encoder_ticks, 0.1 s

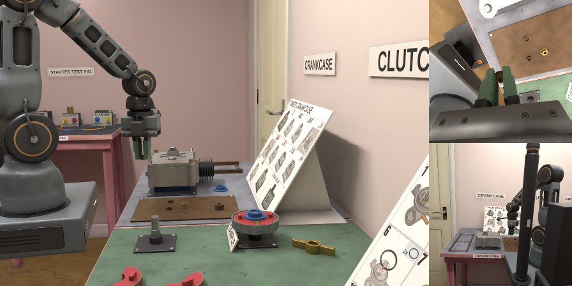R joints -25 -5 138 0 46 -50, 313 120 137, 0 0 -100, 97 -25 0, 12. Torso joints 507. Base. Camera 315 -974 354, 17 97 -17, 98 -18 -2
1761,1996,3620,2050,2573,1475,12,507,0,0,2048

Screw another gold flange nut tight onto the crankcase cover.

1738,2008,3594,2050,2592,1293,7,507,0,0,2048
